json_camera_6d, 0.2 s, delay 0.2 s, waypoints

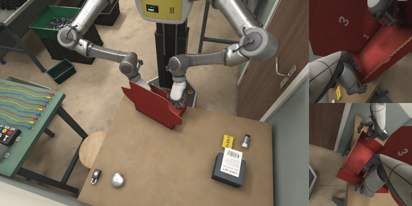R -51 -35 1115, -5 46 89, 74 62 -28, 9, tips 15 28 134, 20 56 132, 7 50 76, -11 50 64. L 148 2 1042, 47 49 73, 47 -84 27, 24, tips 14 -22 134, 16 -76 136, 7 -47 81, -11 -43 72. Base. Camera 1808, -7 -53 -84
{"right": {"position": [-0.051, -0.035, 1.115], "rotation": [0.674, -0.638, 0.372, 0.737, 0.616, -0.279], "gripper": 0.009, "thumb": [0.015, 0.028, 0.134], "index": [0.020, 0.056, 0.132], "middle": [0.007, 0.050, 0.076], "ring": [-0.011, 0.050, 0.064]}, "left": {"position": [0.148, 0.002, 1.042], "rotation": [-0.750, -0.213, 0.627, 0.465, -0.843, 0.271], "gripper": 0.024, "thumb": [0.014, -0.022, 0.134], "index": [0.016, -0.076, 0.136], "middle": [0.007, -0.047, 0.081], "ring": [-0.011, -0.043, 0.072]}, "base": [0.000, 0.000, 0.000]}

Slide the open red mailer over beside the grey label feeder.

{"right": {"position": [-0.051, -0.037, 1.116], "rotation": [0.668, -0.640, 0.380, 0.740, 0.624, -0.252], "gripper": 0.013, "thumb": [0.015, 0.028, 0.134], "index": [0.017, 0.070, 0.136], "middle": [0.007, 0.047, 0.076], "ring": [-0.011, 0.046, 0.069]}, "left": {"position": [0.139, -0.012, 1.006], "rotation": [-0.662, -0.350, 0.663, 0.598, -0.779, 0.186], "gripper": 0.006, "thumb": [0.016, -0.037, 0.131], "index": [0.018, -0.058, 0.132], "middle": [0.007, -0.047, 0.078], "ring": [-0.010, -0.043, 0.069]}, "base": [0.000, 0.000, 0.001]}
